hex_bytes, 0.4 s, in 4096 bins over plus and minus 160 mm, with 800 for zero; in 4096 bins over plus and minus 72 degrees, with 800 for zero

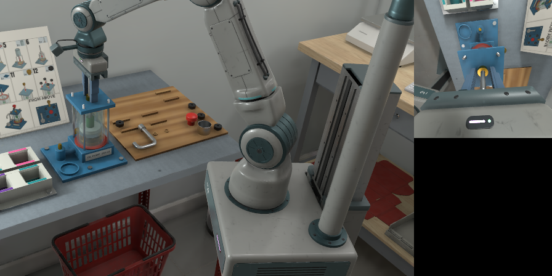R -236 704 1229, 0 100 1, -57 -1 82, 32. Base. Camera 1750, 6 55 83, 99 -12 0

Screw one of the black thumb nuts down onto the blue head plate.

7FE8036AC800800800B51800800800
